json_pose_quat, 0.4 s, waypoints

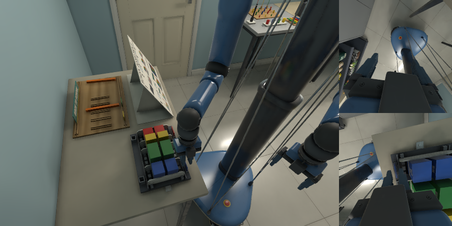R 367 -49 71, 7 16 -98, 93 -37 0, 20. L 150 223 153, 0 0 -100, 0 -100 0, 94. Base. Camera 647 171 762, -42 -51 -76, -79 61 3
{"right": {"position": [0.367, -0.049, 0.071], "rotation": [0.049, -0.823, -0.561, -0.074], "gripper": 0.020}, "left": {"position": [0.150, 0.223, 0.153], "rotation": [0.000, -1.000, 0.001, 0.000], "gripper": 0.094}, "base": [0.000, 0.000, 0.000]}

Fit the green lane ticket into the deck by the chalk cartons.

{"right": {"position": [0.353, -0.061, 0.090], "rotation": [0.051, -0.844, -0.530, -0.069]}}
